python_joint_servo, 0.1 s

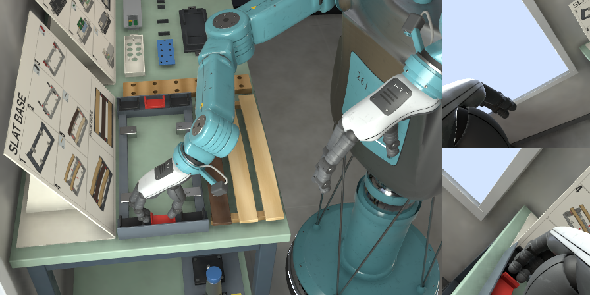R joints 90 0 -84 63 40 -85 84, 648 -3 50, 1 0 -100, 94 -35 1, 34, tips 16 26 123, 21 76 125, 4 74 126. L joints 118 53 -50 105 83 -115 46, 469 289 396, 0 0 -100, -100 0 0, 96, tips 15 12 123, 21 -106 124, 4 -106 125. Torso joints 229. Base. Camera 876 658 961, -33 -61 -72, -89 46 2
right.servo_j([1.571, 0.005, -1.465, 1.096, 0.697, -1.485, 1.463])
right.gripper.move(0.034)
right.move_thumb(0.016, 0.026, 0.123)
right.move_index(0.021, 0.076, 0.125)
right.move_middle(0.004, 0.074, 0.126)
left.servo_j([2.058, 0.921, -0.877, 1.826, 1.453, -2.010, 0.805])
left.gripper.move(0.096)
left.move_thumb(0.015, 0.012, 0.123)
left.move_index(0.021, -0.106, 0.124)
left.move_middle(0.004, -0.106, 0.125)
torso.move(0.229)
base.move(0.000, 0.000, 0.000)

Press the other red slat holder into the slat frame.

right.servo_j([1.598, 0.025, -1.436, 1.155, 0.722, -1.542, 1.459])
right.gripper.move(0.061)
right.move_thumb(0.014, 0.003, 0.124)
right.move_index(0.021, 0.077, 0.126)
right.move_middle(0.004, 0.083, 0.127)
left.servo_j([2.059, 0.920, -0.877, 1.825, 1.453, -2.011, 0.805])
